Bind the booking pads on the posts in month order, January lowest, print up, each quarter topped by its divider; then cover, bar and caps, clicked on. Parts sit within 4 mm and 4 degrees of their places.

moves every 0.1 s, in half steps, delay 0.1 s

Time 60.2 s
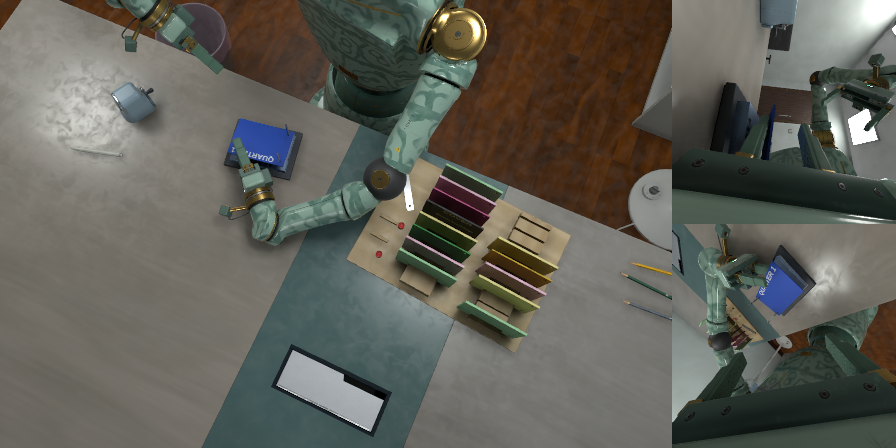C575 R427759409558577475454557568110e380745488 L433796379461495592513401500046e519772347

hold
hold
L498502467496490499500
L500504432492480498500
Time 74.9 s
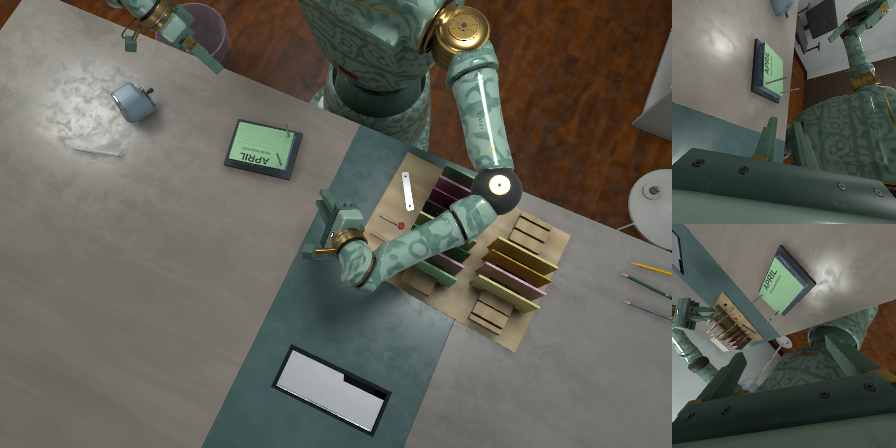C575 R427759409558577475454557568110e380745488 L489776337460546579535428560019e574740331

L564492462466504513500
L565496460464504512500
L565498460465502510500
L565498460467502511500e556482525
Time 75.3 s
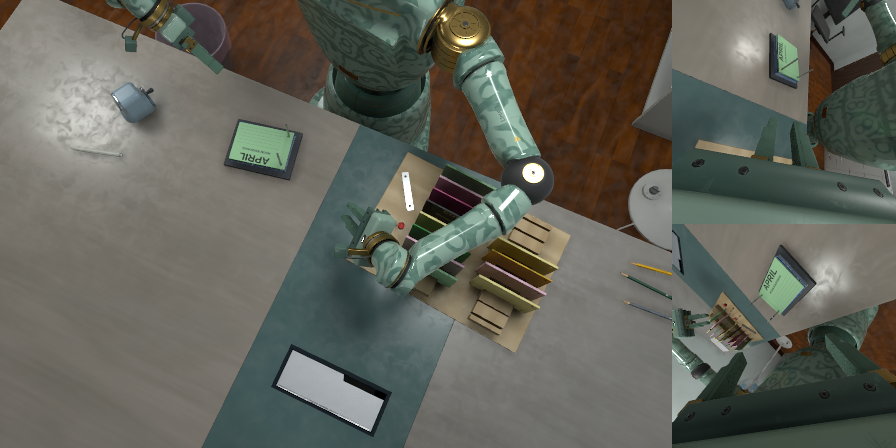C575 R427759409558577475454557568110e380745488 L503775329457562566542449575019e587737335

L565498460467504511500
L565498458465504510500
L563500459467502511500
L563502459467504511500
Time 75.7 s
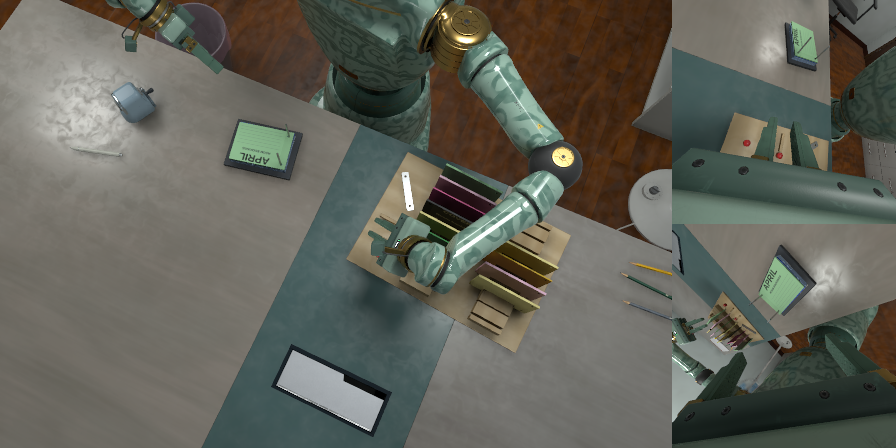C575 R427759409558577475454557568110e380745488 L517775319452573549547474585019e599735342

L563508459467504511500
L551520467471502508500
L538532476480502506500
L522532487489500504500
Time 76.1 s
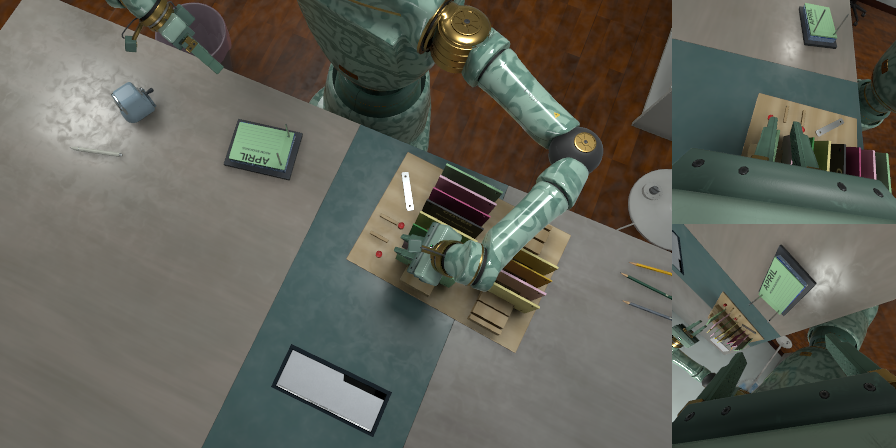C575 R427759409558577475454557568110e380745488 L529778311447578533550497587019e606736348

L507522496
L502510500
L500502502
hold
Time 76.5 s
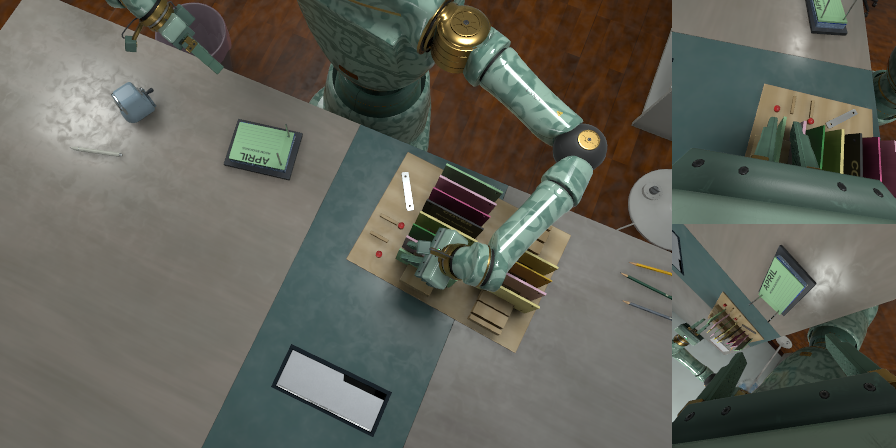C575 R427759409558577475454557568110e380745488 L530782310446579531549500587019e607736348

hold
L511516496498502500500
L520532492
L515538495
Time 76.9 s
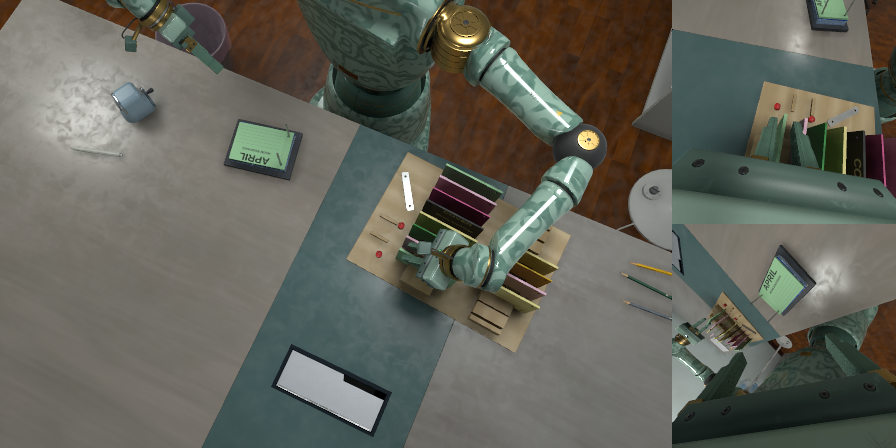C575 R427759409558577475454557568110e380745488 L533787309447579530550501587019e608737349

L506536499
L502528500
L500518502
hold
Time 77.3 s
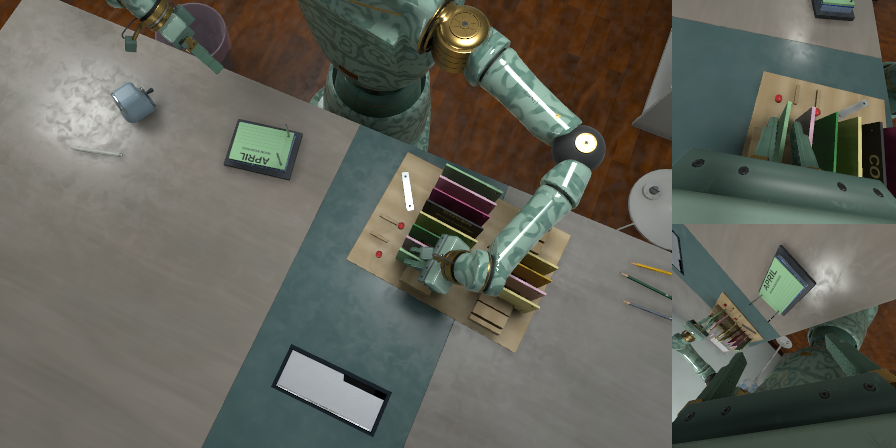C575 R427759409558577475454557568110e380745488 L533792309447579530550501587019e607738348

hold
L502498500
L502498500500500500481
hold
hold
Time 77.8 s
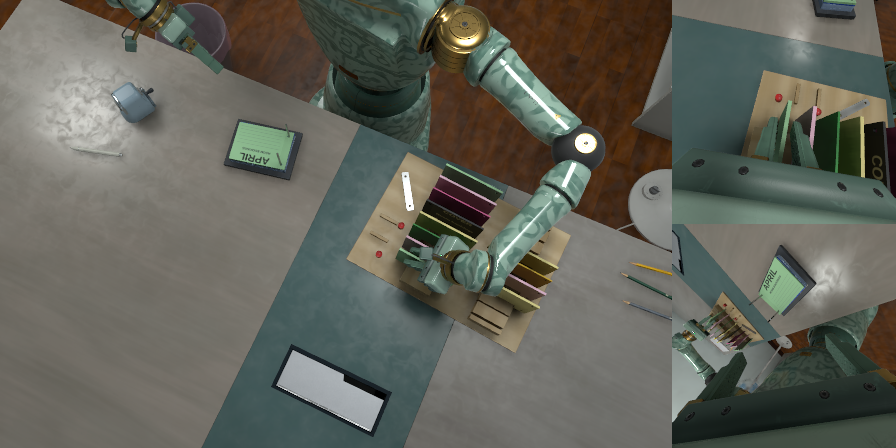C575 R427759409558577475454557568110e380745488 L533792309447579530550500587004e607738348

hold
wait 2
L500466500
L500432500
L500406500
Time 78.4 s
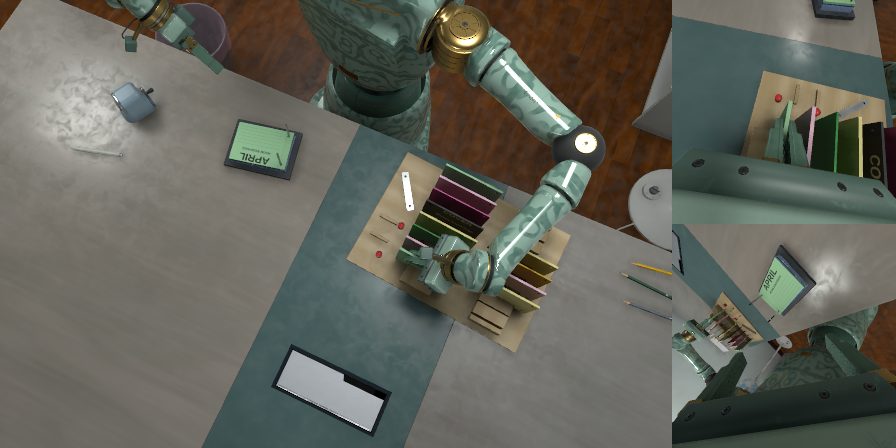C575 R427759409558577475454557568110e380745488 L533788309447579530550500587004e608737349

L497394503
L480396516509500498500
L460410530517500496500
L438444545527498492500e464482471
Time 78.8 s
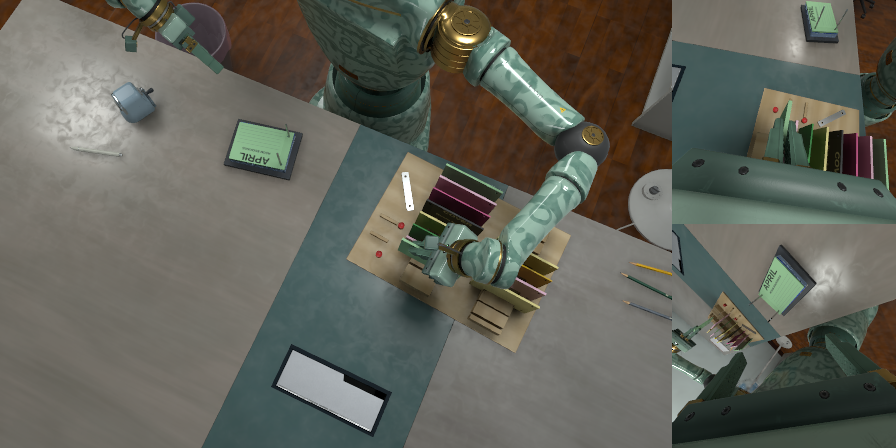C575 R427759409558577475454557568110e380745488 L531766311448578533550497587004e605734347

L420474559533498489500e454482467
L413496564538498488500
L413506566538496488500
L415514564538496488500
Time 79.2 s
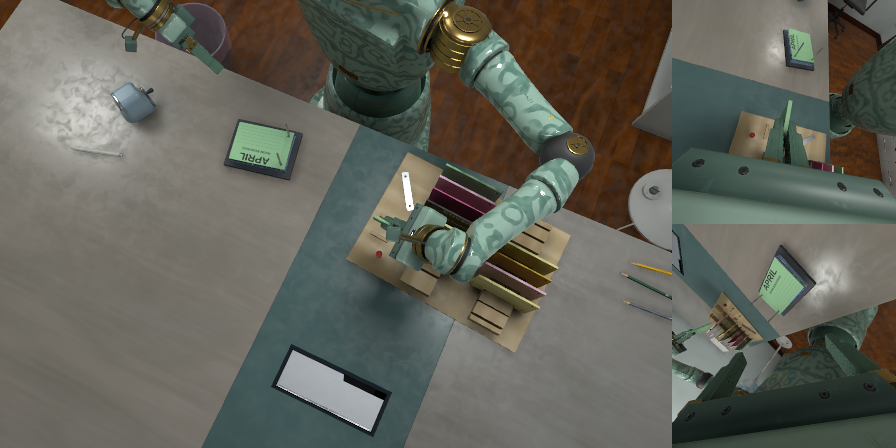C575 R427759409558577475454557568110e380745488 L514761324454572551547471583004e594732339

L413516564538496488500
L411516563538496488500
L411516563538496488500e432516474
L413516564538496488500
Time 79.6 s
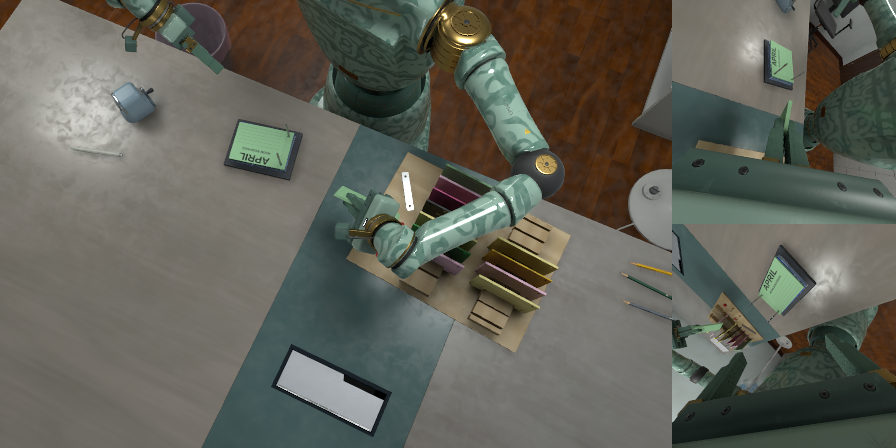C575 R427759409558577475454557568110e380745488 L495764337459560569541445573004e580735333

L411514563537496490500
L412514561537494490500
L412514559536494488500
L412514561538496488500e421536496
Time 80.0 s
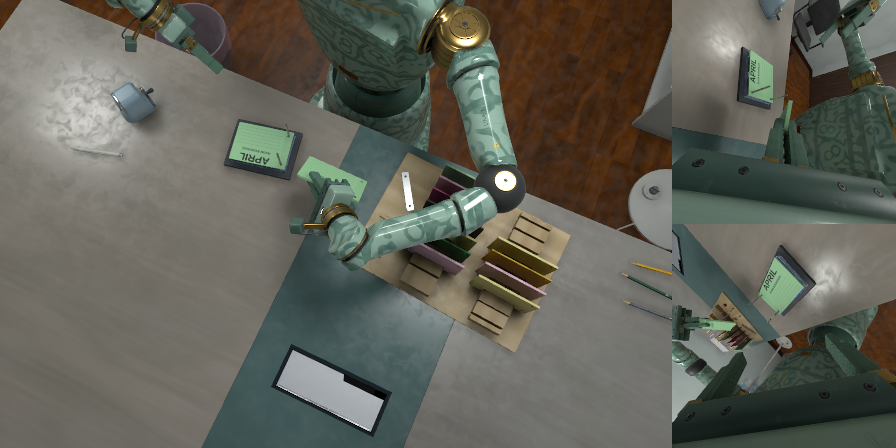C575 R427759409558577475454557568110e380745488 L474768352462540583532421552004e563741329

L412514561538496488500e419540502
L412514559536494488500e421544506
L414514558535494490500e423546513
L417516556535494490500
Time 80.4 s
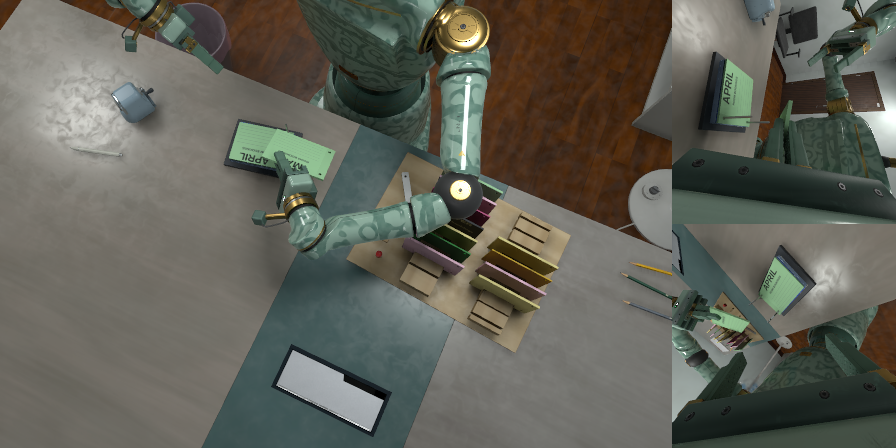C575 R427759409558577475454557568110e380745488 L457770364463523590524409533004e545750330

L420518553533494489500
L427520547531496491500
L435524542527496492500
L447530533520496492500
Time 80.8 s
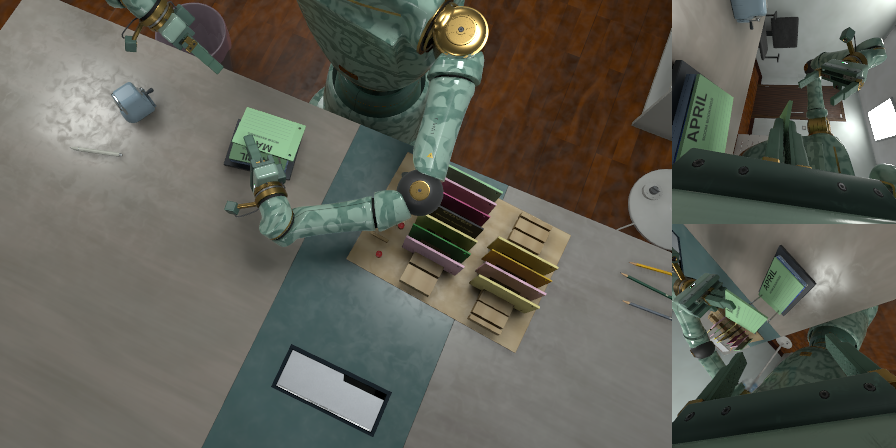C575 R427759409558577475454557568110e380745488 L441774374463503593517402510004e530760337

L462530524515496495500
L478526515511496496500
L488520507
L496512501
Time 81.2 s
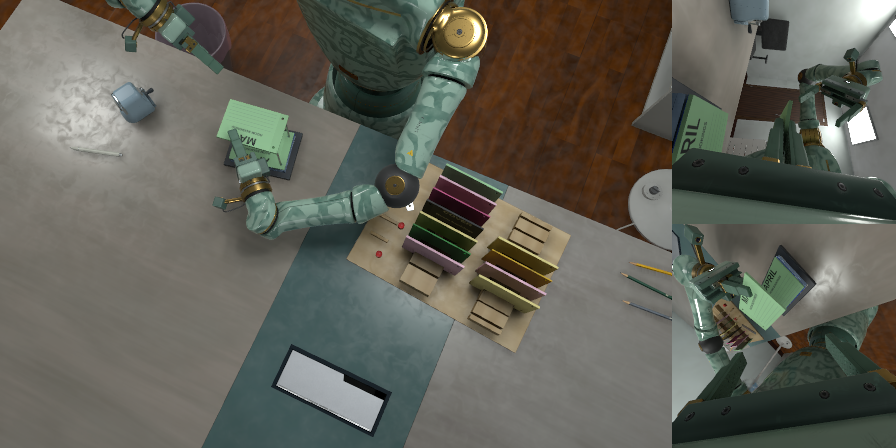C575 R427759409558577475454557568110e380745488 L433780379461495592513401500004e524765341

L500506502
hold
hold
hold
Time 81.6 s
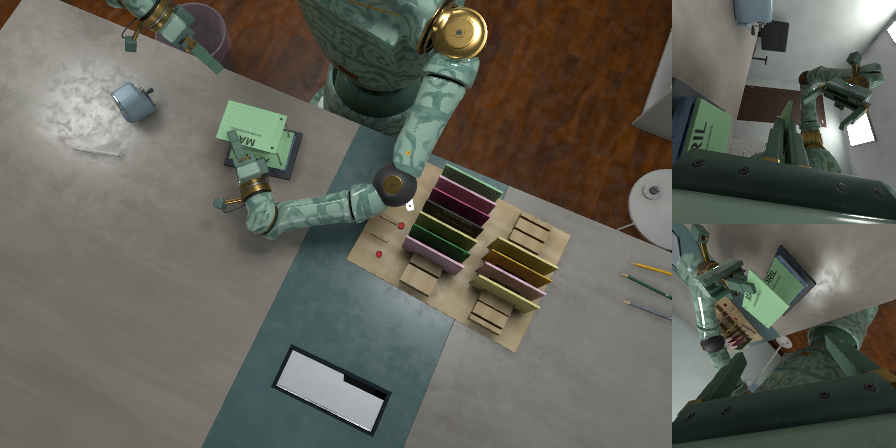C575 R427759409558577475454557568110e380745488 L433781379461495592513401500004e524766342

L511502496
L518504492
L514506493
L506508499500502500500
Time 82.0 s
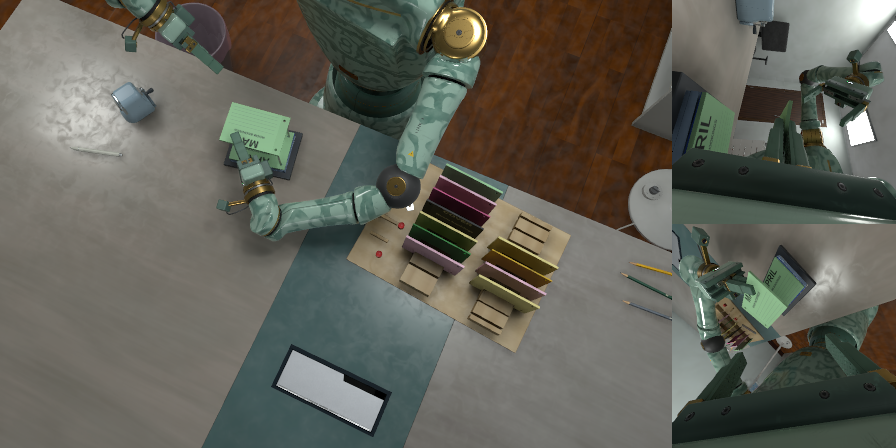C575 R427759409558577475454557568110e380745488 L436782378460495592513401500004e526766341

L501514502
L500518502
L502516500
L502512500
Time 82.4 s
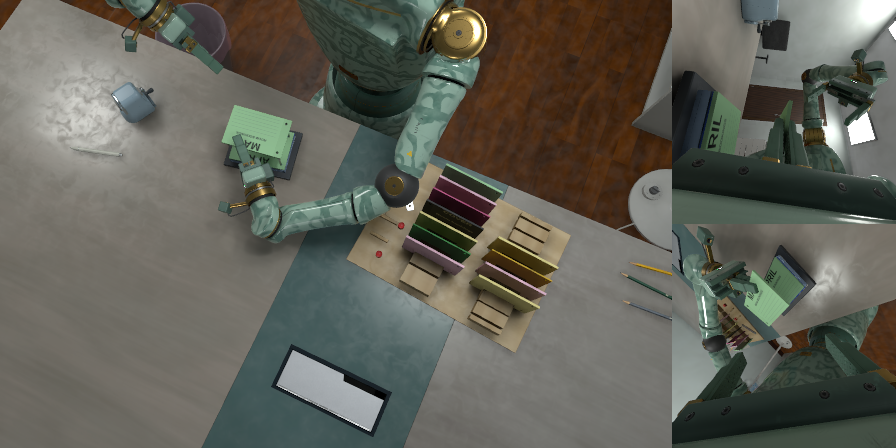C575 R427759409558577475454557568110e380745488 L436785378461495592513401500004e525768342

hold
L501502502
hold
L502500500
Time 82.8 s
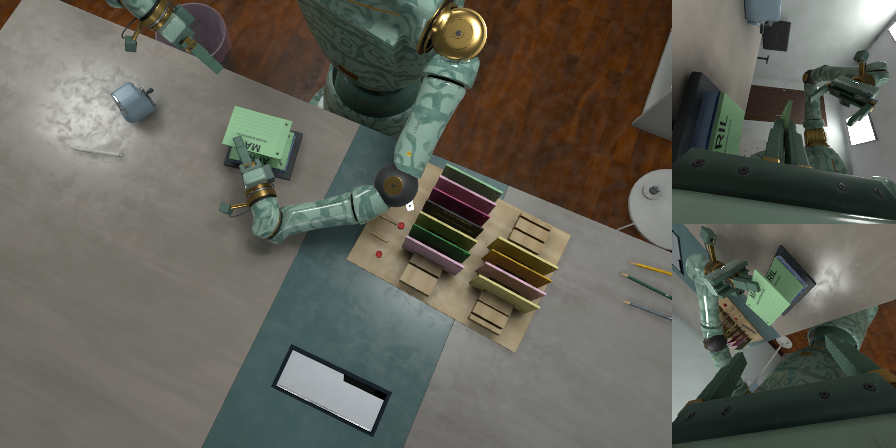C575 R427759409558577475454557568110e380745488 L435786378461495592512401500004e525768342

hold
hold
L502518500
L501538502
L501546502
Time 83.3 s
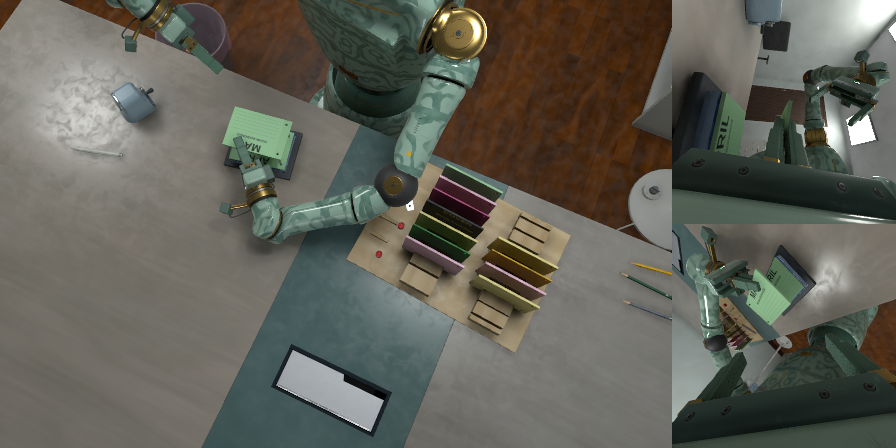C575 R427759409558577475454557568110e380745488 L435789378461495592513401500004e524770344

L502538500498500501527
L502522500
L500506500500500500500
hold
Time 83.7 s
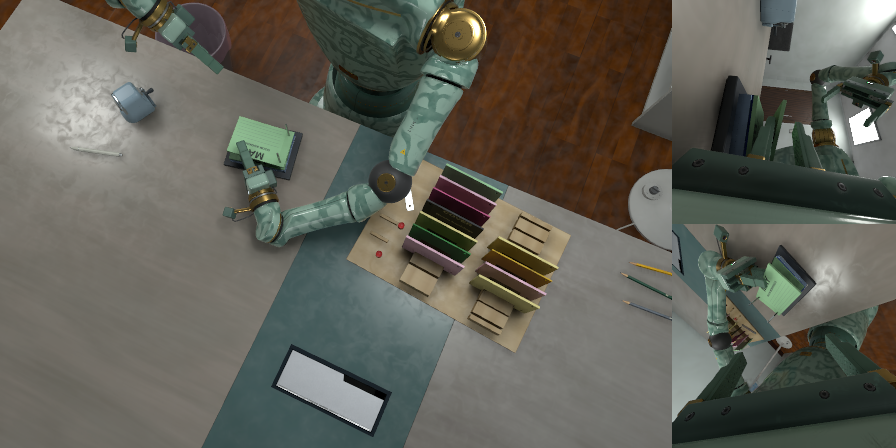C575 R427759409558577475454557568110e380745488 L436796378461495592513401500032e522772346

hold
hold
L499502469496490499500
L499504434492482498500
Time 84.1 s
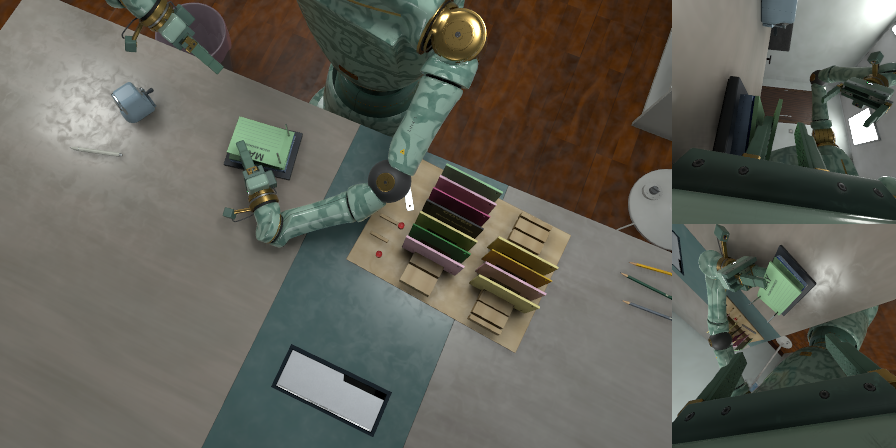C575 R427759409558577475454557568110e380745488 L435796376459496591513401501031e523772345

L518498416486480499500e538474468
L540484419477486501500
L566470437471496501500
L586460459467506502500
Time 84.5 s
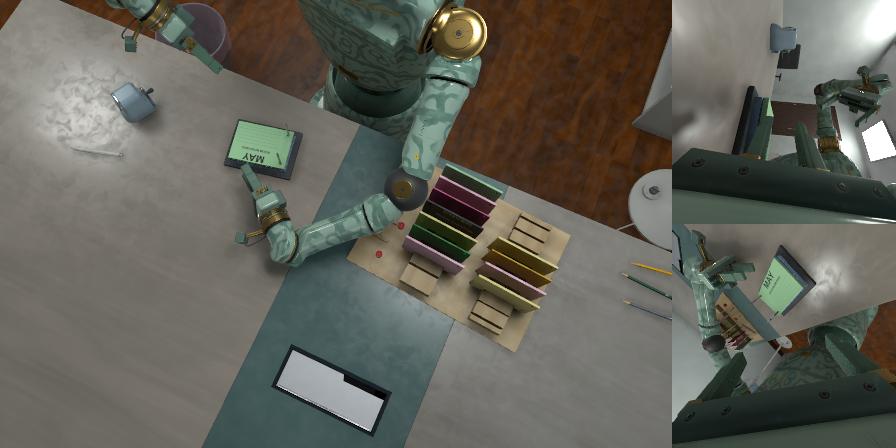C575 R427759409558577475454557568110e380745488 L445792358450512586512403521031e535764337

L593458471464510504500
L598458476464512506488
L601462483464514506500
L602464485464514506500
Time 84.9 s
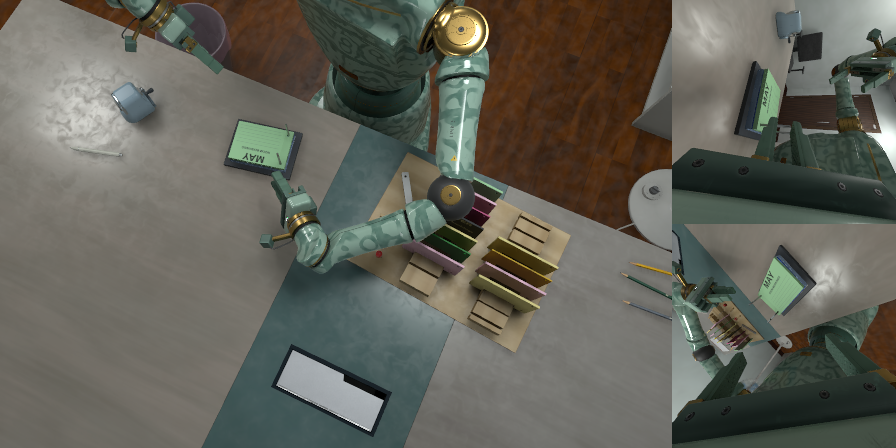C575 R427759409558577475454557568110e380745488 L463785353455531584518411543019e555752330

L606466488463512508500
L607470492463512508500
L610474495463512508500e603452518
L610478497465510508500e602460528
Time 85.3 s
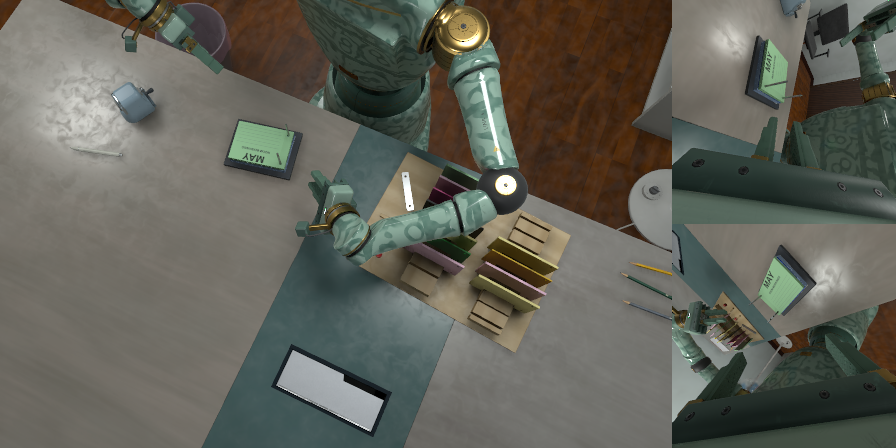C575 R427759409558577475454557568110e380745488 L486779351458551575526428564019e578741332

L611480501467510511500e607470542
L612482506467510511500
L613488510467510511500
L610492512467510511500
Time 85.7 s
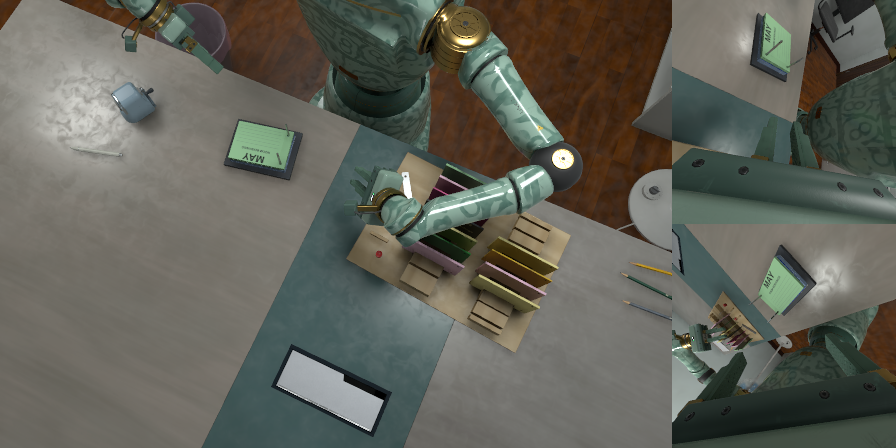C575 R427759409558577475454557568110e380745488 L510775352457565563536449578019e601737343

L610492513467510511500
L611494516469508511500
L611496518471508512500
L608498519471508512500
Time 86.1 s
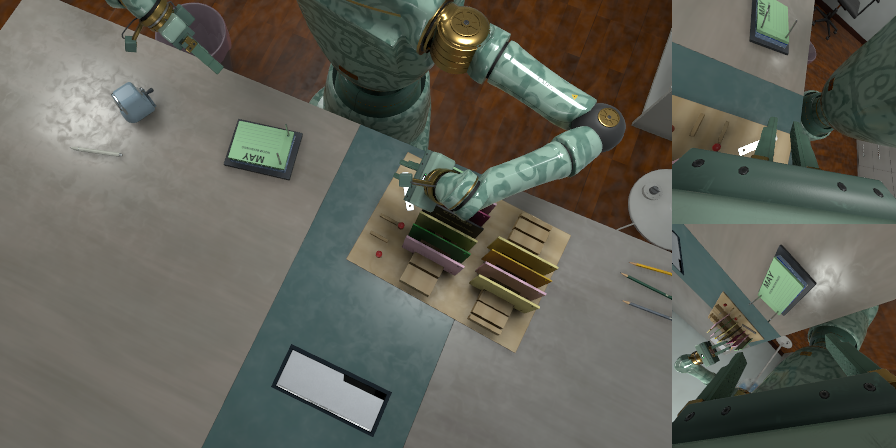C575 R427759409558577475454557568110e380745488 L533774355453574548544473586019e622737365

L608502521471508512500
L606508521471508512500e547514634
L590520517475506511500
L567532512482506506500
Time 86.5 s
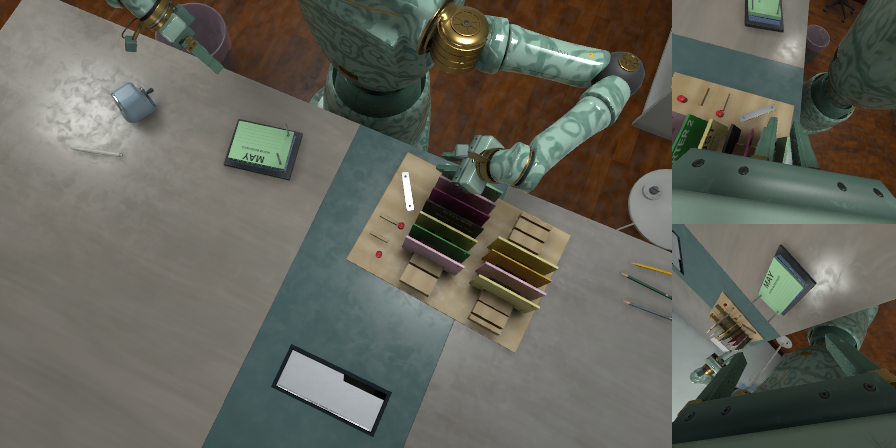C575 R427759409558577475454557568110e380745488 L555776359447578533548496587019e632740394

L539532507491504502500
L516524504
L504512501
L500504500
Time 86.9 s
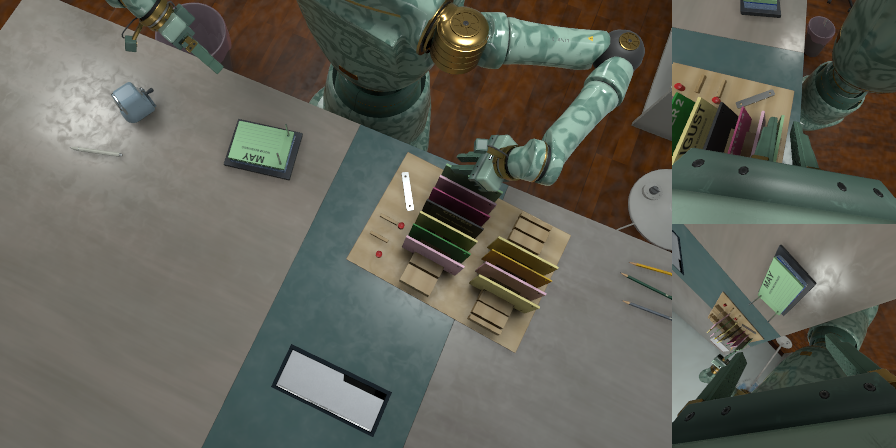C575 R427759409558577475454557568110e380745487 L560782359446579531550500587019e633739400

hold
hold
L498526500
L498550500498502500500e499508494
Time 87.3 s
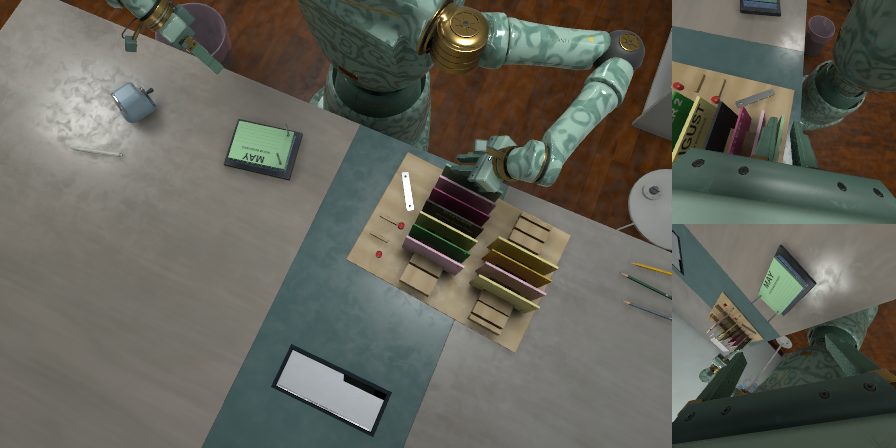C575 R427759409558577475454557568110e380745487 L559786359447579531550500586019e633739399

L500550500e499510496
L500534500
L500522500
L500510498
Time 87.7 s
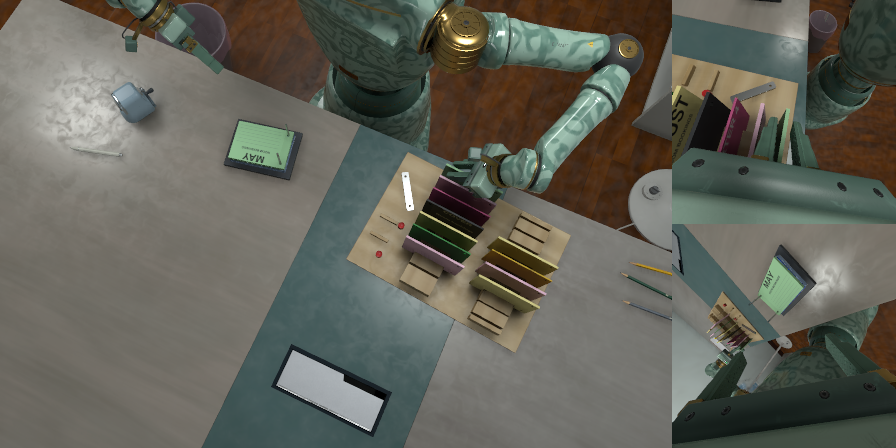C575 R427759409558577475454557568110e380745488 L559792359447579531551500586019e633740398

L502502500
hold
L500500502500500500480
hold
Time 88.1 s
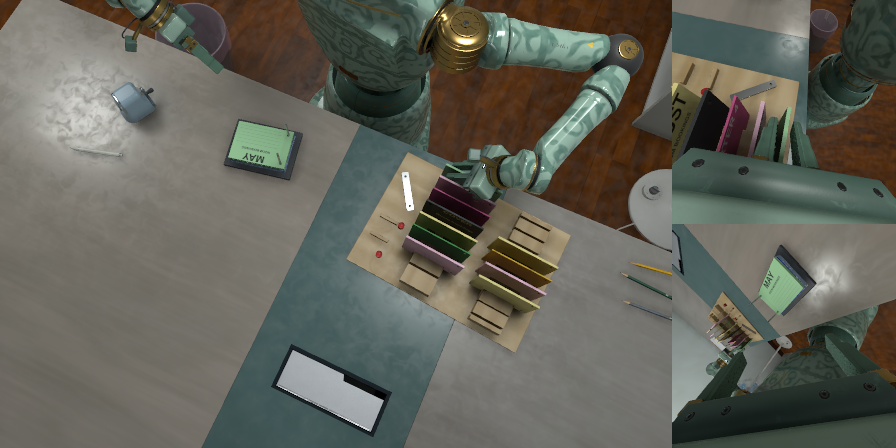C575 R427759409558577475454557568110e380745488 L559793359447579531551500586011e633740398

hold
hold
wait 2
L500466500
L500430500
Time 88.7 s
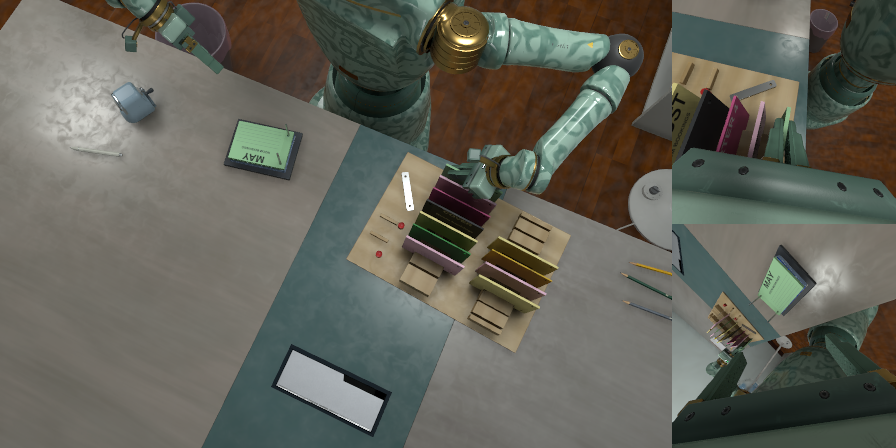C575 R427759409558577475454557568110e380745488 L559792359447579531551500586004e633740399

L500404500e500496500
L496392501502500500500e499500487
L476396505509500498500e495496460
L451410509517498496500e488494427
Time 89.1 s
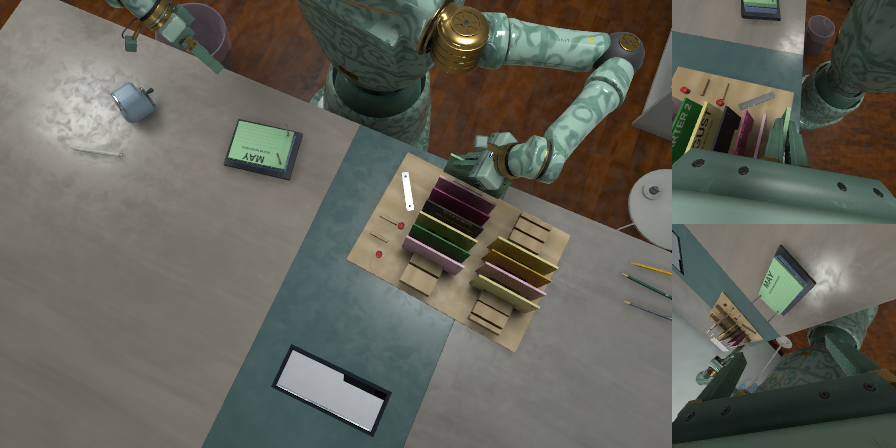C575 R427759409558577475454557568110e380745488 L558772359447579531550500586004e633739395

L421442514529498492500
L399472519535498492500
L392496522537496490500
L388506521538496488500
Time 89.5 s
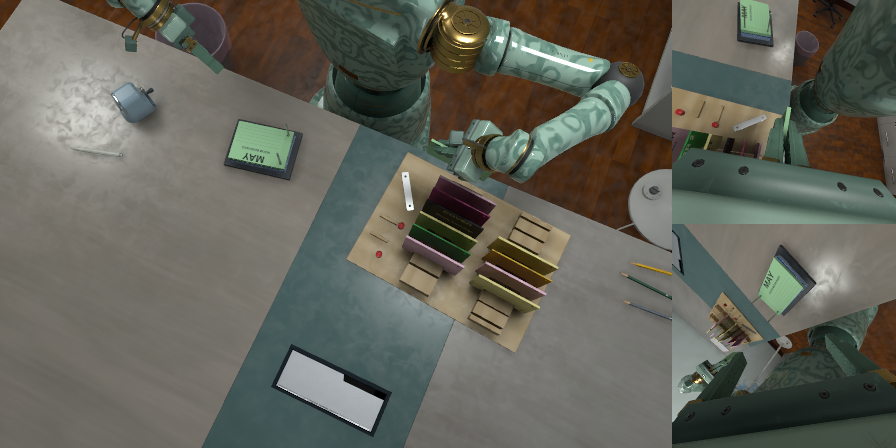C575 R427759409558577475454557568110e380745488 L541762362452575547549478585004e625736372

L388512521538496488500
L388514521538496488500
L388514521538494488500
L388514521536494488500
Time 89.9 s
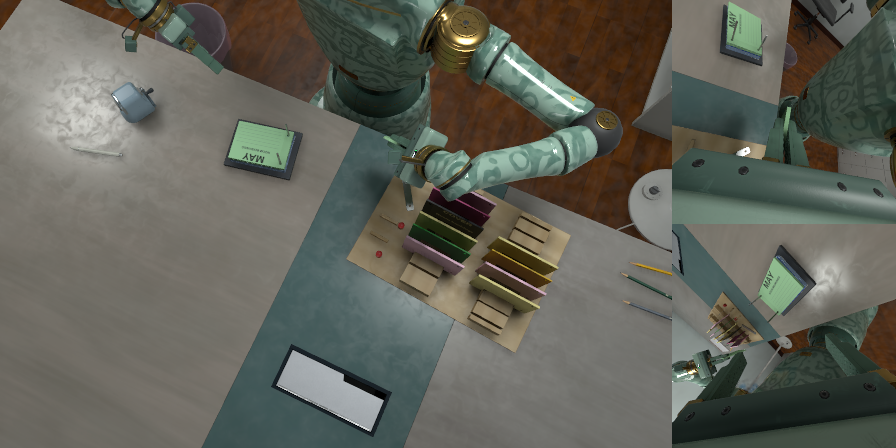C575 R427759409558578475454557568110e380745488 L517764367458563565543451575004e607736348

L388516521538496488500e395512424
L386516521538496488500
L387514519538494488500
L389514519538494488500
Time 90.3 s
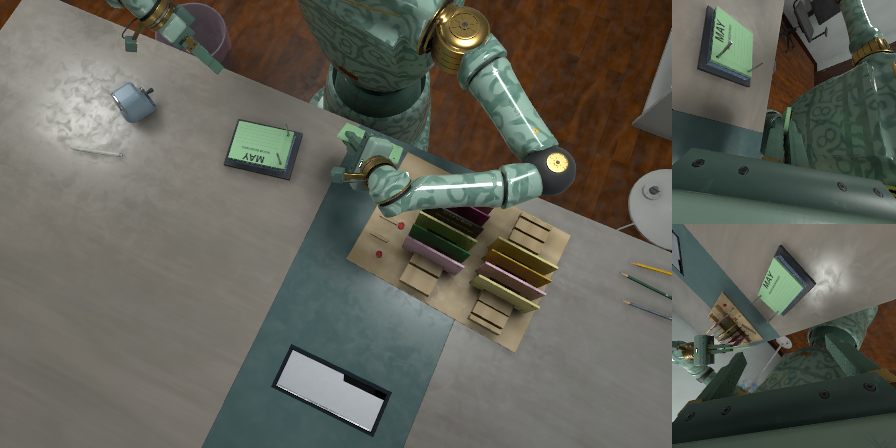C575 R427759409558577475454557568110e380745487 L493767371462547580536428559004e583740334

L389514517536494488500
L387514517536494488500
L387514519536494488500
L391514518536496488500e390544505
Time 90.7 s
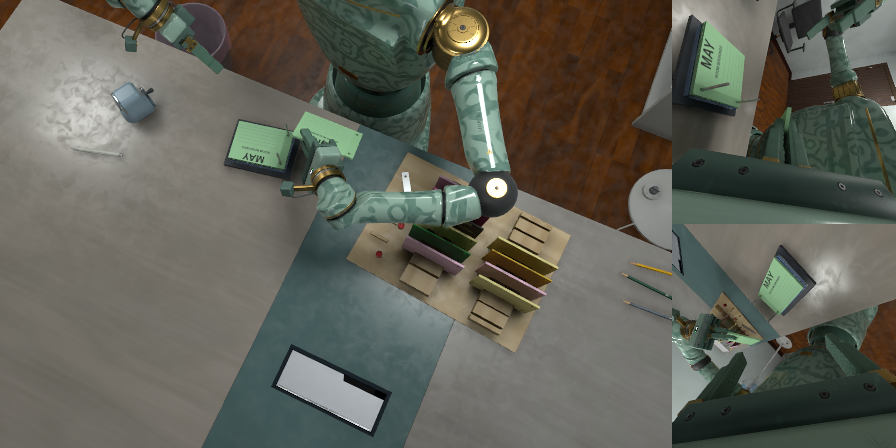C575 R427759409558578475454557568110e380745487 L469770374463527589527412538004e559750330

L398514515536496488500e396542515
L400514516533494489500e400542522
L409520513529494490500
L419524512525496491500
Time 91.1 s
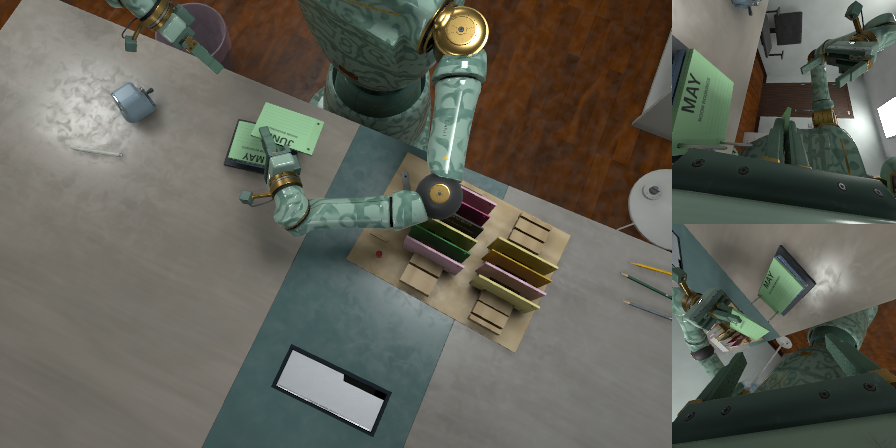C575 R427759409558577475454557568110e380745488 L448773377463507592518403515004e537758334

L436526510520496492500
L453528507516496493500
L472526504511498496500
L485520503
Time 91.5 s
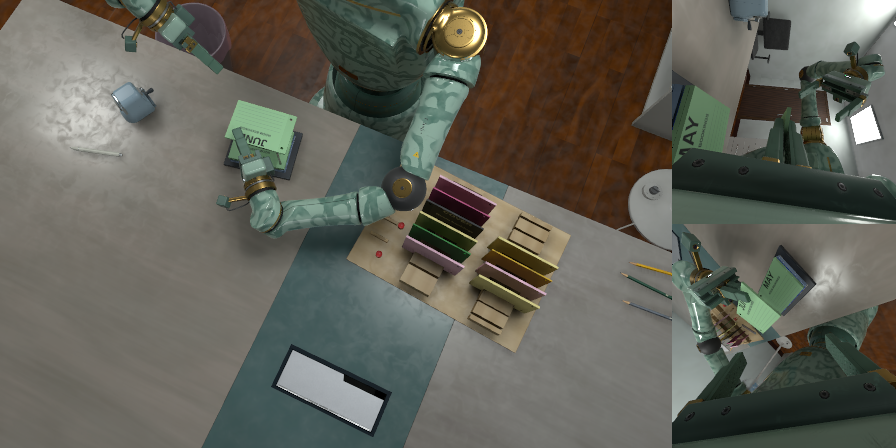C575 R427759409558577475454557568110e380745488 L435778379461496592513401501004e526765340

L495512503
L500504502
hold
hold
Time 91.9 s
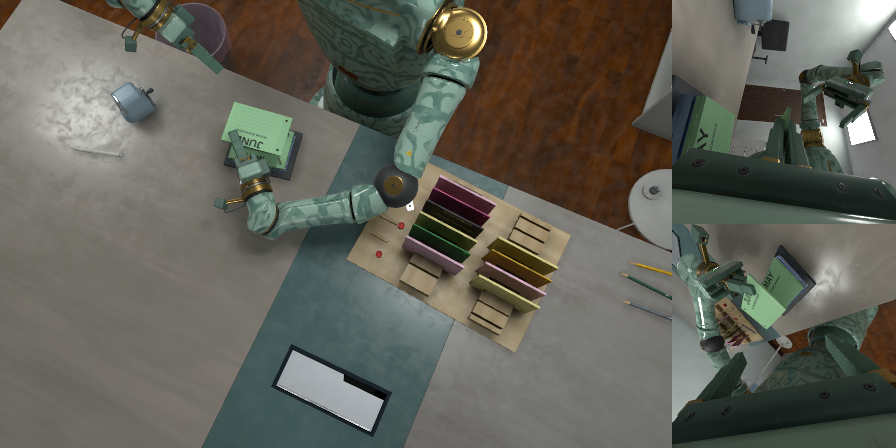C575 R427759409558577475454557568110e380745488 L434781379461495592513401500004e524766341

L498504500
L498510500502500500500
L498516501
L500516502
